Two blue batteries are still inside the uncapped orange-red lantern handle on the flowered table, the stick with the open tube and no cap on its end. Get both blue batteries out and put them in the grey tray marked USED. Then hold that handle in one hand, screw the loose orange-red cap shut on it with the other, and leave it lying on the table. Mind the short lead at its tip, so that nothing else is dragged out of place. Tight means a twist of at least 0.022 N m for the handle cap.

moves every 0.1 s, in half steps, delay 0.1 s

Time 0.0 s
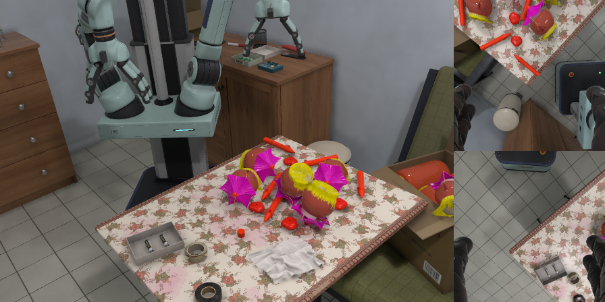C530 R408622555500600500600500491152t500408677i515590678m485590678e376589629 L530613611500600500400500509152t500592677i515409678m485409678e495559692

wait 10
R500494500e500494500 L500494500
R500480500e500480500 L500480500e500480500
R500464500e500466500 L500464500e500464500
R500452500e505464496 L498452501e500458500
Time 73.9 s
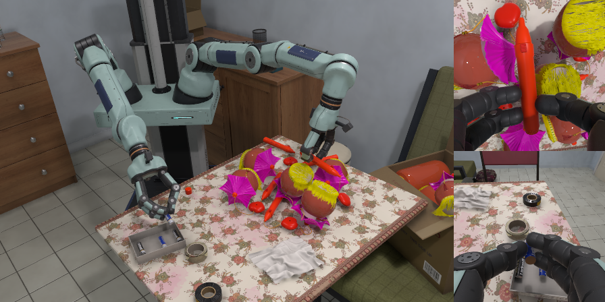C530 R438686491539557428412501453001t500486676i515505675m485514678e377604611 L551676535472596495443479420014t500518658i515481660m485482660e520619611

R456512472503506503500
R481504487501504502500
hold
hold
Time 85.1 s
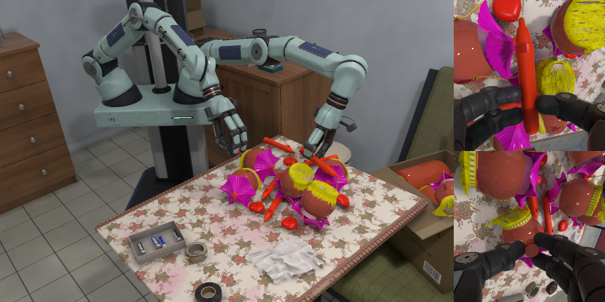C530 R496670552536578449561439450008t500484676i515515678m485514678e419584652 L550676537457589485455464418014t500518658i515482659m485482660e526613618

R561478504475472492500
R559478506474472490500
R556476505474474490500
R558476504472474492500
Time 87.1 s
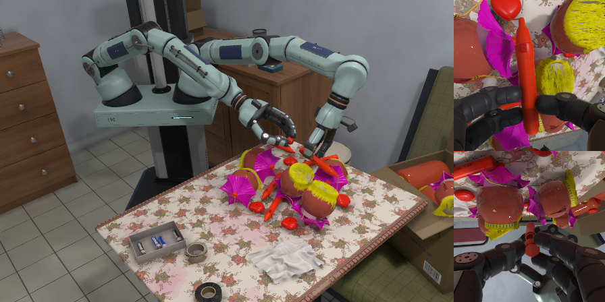C530 R534664549571545446561501580008t500484676i515515678m485514678e420601639 L550675537456589485455464418014t500518658i515482659m485482660e526614617

R500500500460474530500
R499500498486492511500
hold
hold
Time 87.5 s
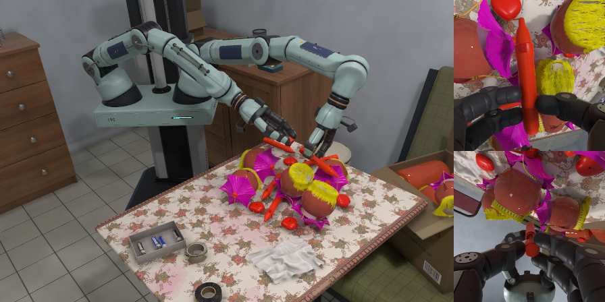C530 R534664549571545445545531584008t500484676i515515678m485514678e420601639 L550676537456589485455464418014t500518658i515482659m485482660e526614617

R500498500474484519500
R500498500446466542500
R501498502436458551500
R501498502436458551500
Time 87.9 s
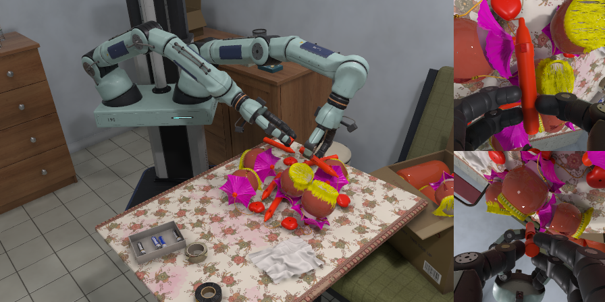C530 R534664549570545445523558578008t500484676i515515678m485514678e420601639 L550675537456589485455464418014t500518658i515482659m485482660e526614617

R501498502436458551500
R501498502436458551500
R500498500436458551500e492500491
R501500502440460547500e491504486
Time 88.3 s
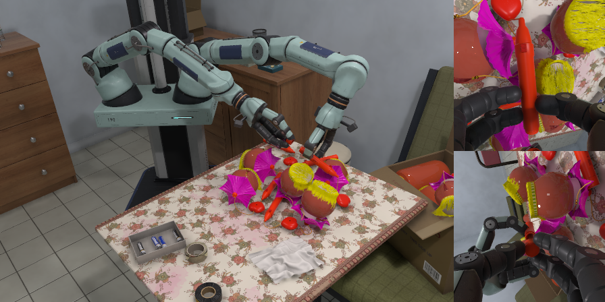C530 R534664550570546445475588541008t500484676i515515678m485514678e419601637 L550676537456589485455464418014t500518658i515482659m485482660e526614617

R507502499462474529500e486516477
R509506492486490511500t500518492i500483493m500483493
R515508487
R517508483
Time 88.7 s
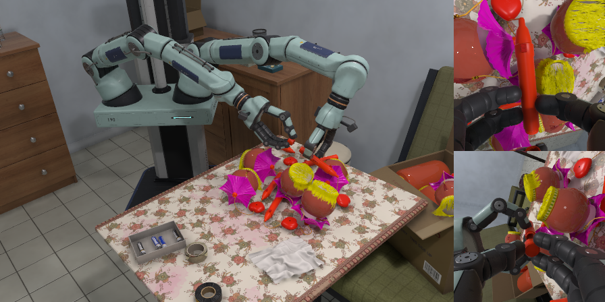C530 R536664549570546446454588515008t500484676i515515678m485514678e416607631 L551676537456589485455464418014t500518658i515482659m485482660e526614617

R518510487
R514508486
R511506491
R505504493
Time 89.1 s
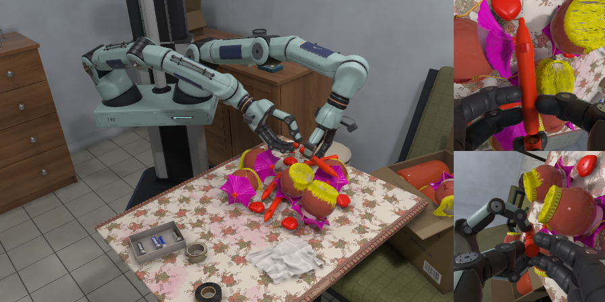C530 R540666546570546446454588516008t500484676i515514678m485514678e417616629 L550675537456589485455464418014t500518658i515482659m485482660e526614617

hold
hold
hold
hold
hold
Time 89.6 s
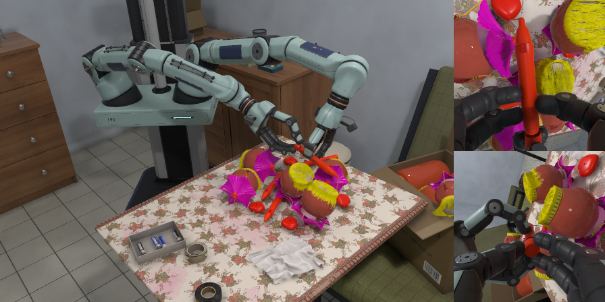C530 R540667545571546446455588515008t500484676i515514678m485514678e417617629 L550676537456589485455464418014t500518658i515482659m485482660e526614617

R501498502
hold
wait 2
R500500500502502499500
R499500498515510487500
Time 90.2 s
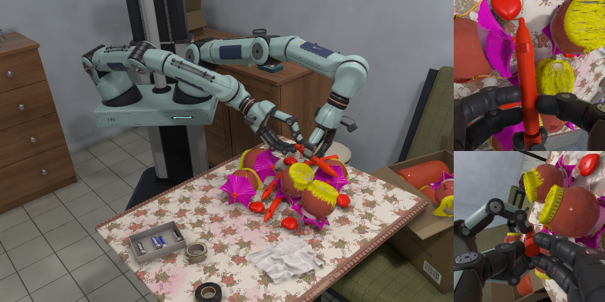C530 R540667546571546446455588516008t500484676i515514678m485514678e417617629 L550676537456589485455464418014t500518658i515482659m485482660e526614617

R500500497532520476500
R500500497540526470500
R500502500541528468500
R500500500541528468500
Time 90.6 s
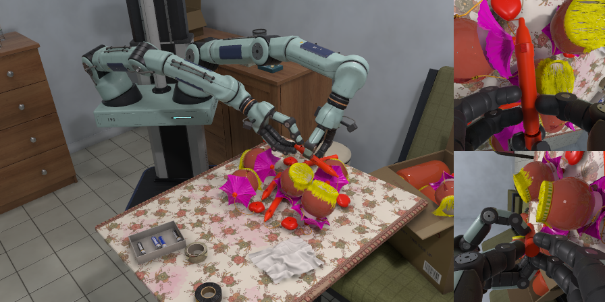C530 R540667545571546446475588541008t500484676i515514678m485514678e418617629 L550676537456589485455464418014t500518658i515482659m485482660e526614617

R500500497541526468500
R500502497541526468500
R499502498540526467500
R500500500538528468500
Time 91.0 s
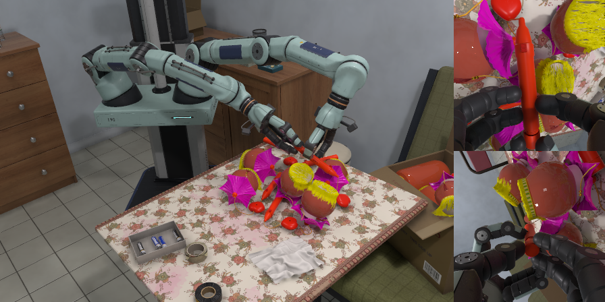C530 R540667545571546446505573569008t500484676i515514678m485513678e418617630 L551676537456589485455464418014t500518658i515482659m485482660e526614617

R500500500540528470500
R502502499541526468500
R499502498541526468500
R499500498540526470500
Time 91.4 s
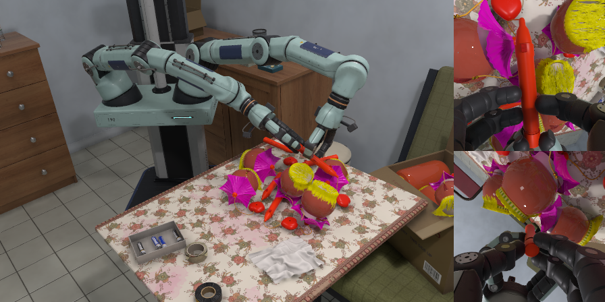C530 R541668544570546446534545583008t500484676i515514678m485513678e419617631 L551675537456589485455464418014t500518658i515482659m485482660e526614617

R500500500540526470500
R502502499541526468500 Lm500509497
R502502499540528467500
R501500502538528468500
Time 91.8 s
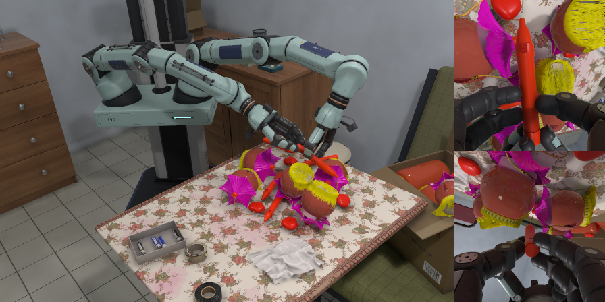C530 R541668544570546446557508582008t500484676i515514678m485513678e421618632 L550676537456589485455464418014t500518658i515482659m485482660e526614617

R501500502540526470500
R500502500541526468500
R499502498541526468500
R500502500540526470500
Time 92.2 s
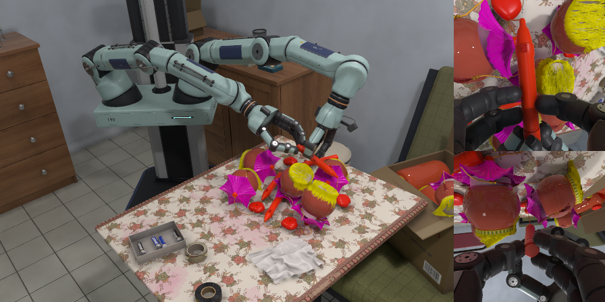C530 R541668544570546446570471566008t500483676i515514678m485513678e421617633 L551676537456589485455464418014t500518658i515482660m485482660e526615617

R502502499540528470500
R503502500540528470500
R501500502541526468500
R500500500541526468500
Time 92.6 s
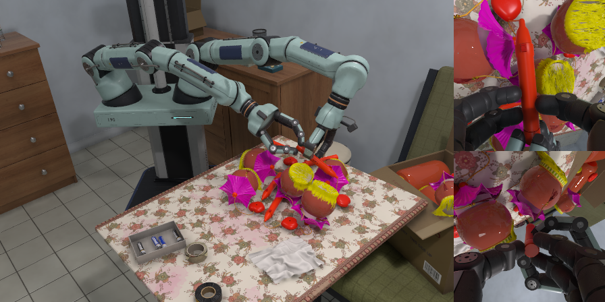C530 R541669544570546445569439538008t500483676i515514677m485513678e423617634 L551676537456589485455464418014t500518658i515482660m485482660e526615617

R500502500541528468500
R501502502540528470500
R503502500540526470500
R503500500540526470500
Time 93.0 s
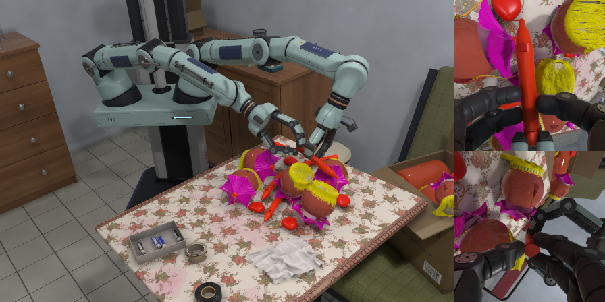C530 R541669545570546445556417503008t500483676i515514677m485513678e424617635 L551676537456589485455464418014t500518658i515481660m485482660e526615617

R502500499541526468500
R503500500541526468500
R501500502540528470500
R501500502540528470500
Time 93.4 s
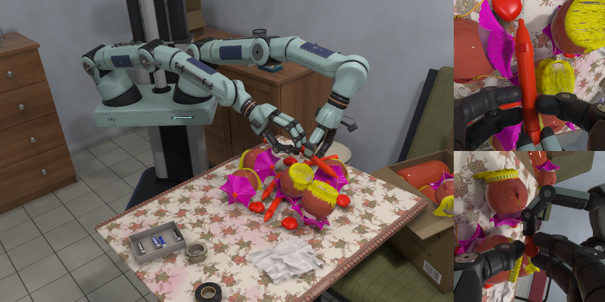C530 R541669545570546446533412467008t500483676i515514677m485513678e425617637 L551676537456589485455465418014t500518658i515481660m485482660e526615617

R503500500541526468500
R502500499541526468500
R503500500540526470500
R503500500538526468500
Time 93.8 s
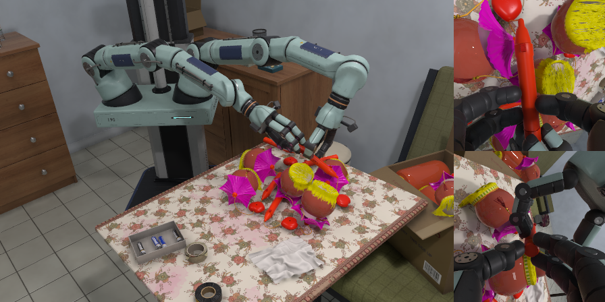C530 R541669545570547446503422437008t500483676i515514677m485513678e425617637 L551676537456589485455465418014t500518658i515481660m485482660e526615617

R503498500540526467500
R502498499541528468500
R502498499540528470500
R503498500540526470500
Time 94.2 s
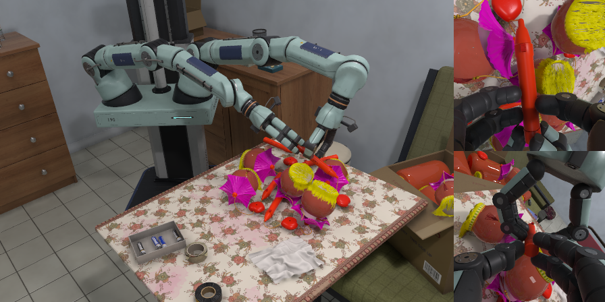C530 R542669545570546446473447420008t500483676i515514677m485513678e427617639 L551676537456589485455465418014t500518658i515481660m485482660e526615617

R503500500541526468500
R502500499541526468500
R502498499540526470500
R502498499538526468500
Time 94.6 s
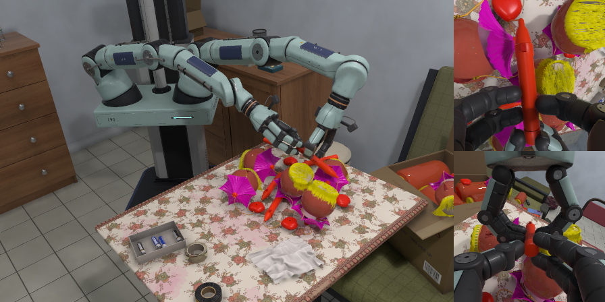C530 R542669545570547446448481417008t500483676i515514677m485513678e427618640 L551676537456589485455465418014t500518658i515481660m485482660e526615617

R502500499540526467500
R502500499541526468500
R502498499538526471500
R502498499525518480500
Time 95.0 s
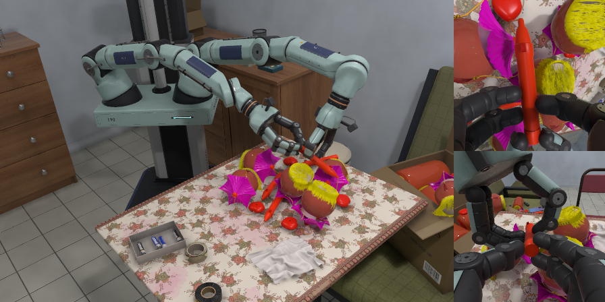C530 R542668545570546446433519429008t500483676i515514677m485513678e428618641 L551676537456589485455465418014t500518658i515481660m485482660e526615617

R502500499509506492500
hold
hold
Rt500515494i500487495m500487494
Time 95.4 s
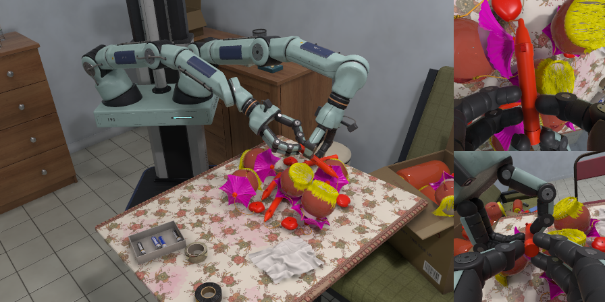C530 R542668545570546446430529434008t500483676i515514677m485513678e428618641 L551675537456589485455465418014t500518658i515481660m485482660e526615617

Rt500506498i500495498m500495498
Rt500499500i500501500m500501500
hold
Rt500499500
Ri500501500m500501500
Rt500498500i500503500m500502500
Rt500493500i500508500m500509500
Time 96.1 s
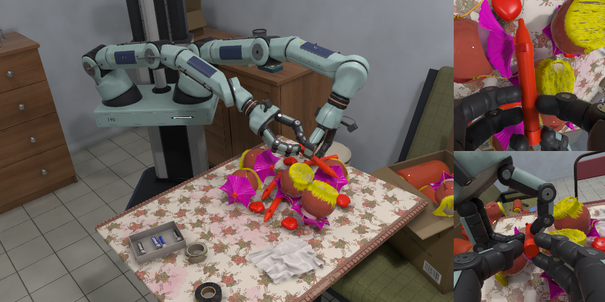C530 R542668545570546446430529434012t500481677i515516678m485515678e428618641 L551675537456589485455464418014t500518658i515481660m485482660e526615617

Rt500489500i500512500m500513500
Rt500493500i500509500m500513500
Rt500497500i500505500m500507500
Ri500501500m500501500
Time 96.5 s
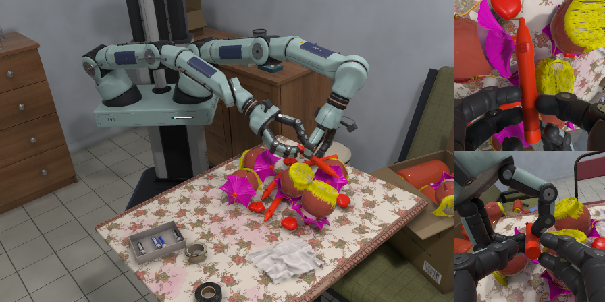C530 R542668545570546446431529434033t500472677i515526678m485528678e428619641 L550676537456589485455464418014t500518658i515482660m485482660e526614617

R500500500497498503500m500498500
R498500501475484520500
R498500501446466542500
R498500501431454552500
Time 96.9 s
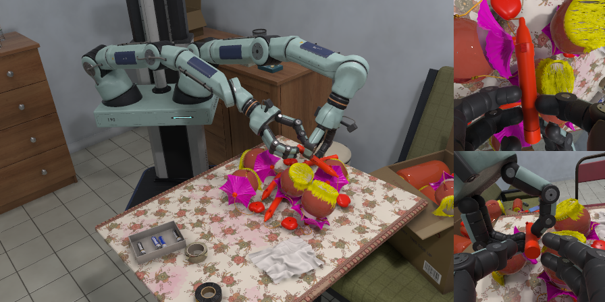C530 R542668545570547446434513426032t500472677i515527678m485527678e428618640 L550676537456589485455464418014t500518658i515482660m485482660e526614617

R498502501431452555500
R497502500431454555500
R497502500431454555500
R497502500430454553500
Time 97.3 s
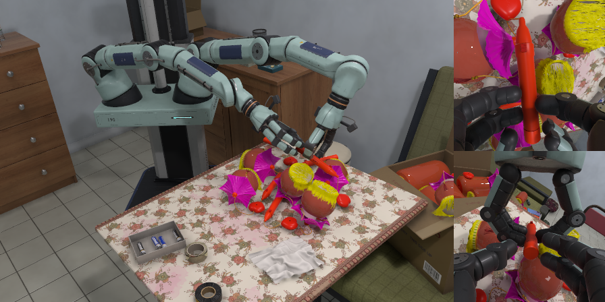C530 R542669545570546446470450419032t500472677i515527678m485527678e426618638 L550676537456589485455464418014t500518658i515482660m485482660e526614617

R497500500430454553500
R497500500431454555500
R497498497431454555500
R497500497431454555500
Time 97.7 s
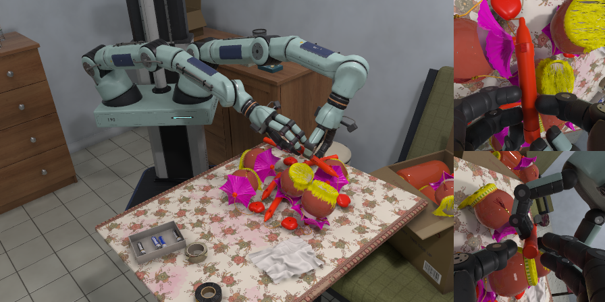C530 R541669545570546446522414455032t500472677i515527678m485527678e425618636 L550675537456589485455464418014t500518658i515482660m485482660e526614617

R499500498431454555500
R497498500431454555500
R496498498431454555500
R499498498431454555500
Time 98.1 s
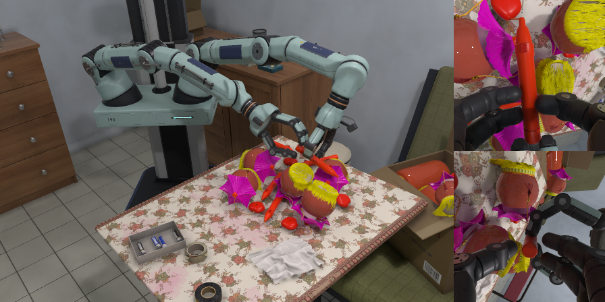C530 R541669544570546446562423514032t500472677i515527678m485527678e423618635 L550676537456589485455464418014t500518658i515482660m485482660e526614617

R499498498431454555500
R499498498430452553500
R499498498430452553500 Li500511493m500509495
R500498500433454553500
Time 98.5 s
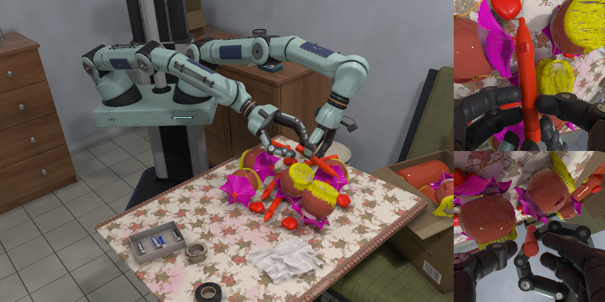C530 R541669544570546446569473567032t500472677i515527678m485527678e421619632 L550676537456589485455464418014t500518658i515482660m485482660e526614617

R500498500434456552500
R500496500434458549500
R500498500436458548500
R502498499437458550500
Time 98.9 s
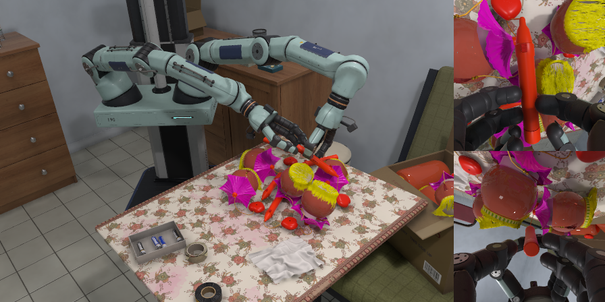C530 R541668544570546446542534584032t500472677i515527678m485527678e420619631 L550676537456589485455464418014t500518658i515482659m485482660e526614617

R500498500437458550500
R501498502437458550500
R501498502439458548500
R501500502437460547500
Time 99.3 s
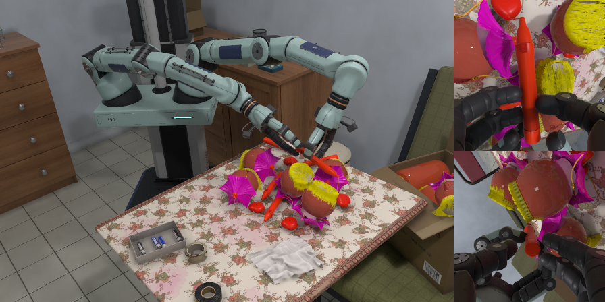C530 R541668544570547446497578563032t500472677i515527678m485527678e419621629 L550675537456589485455464418014t500518658i515482659m485482660e526614617

R500500500437460547500
R501500504440460547500e492508491
R498500501460474530500
R500498500483488511500
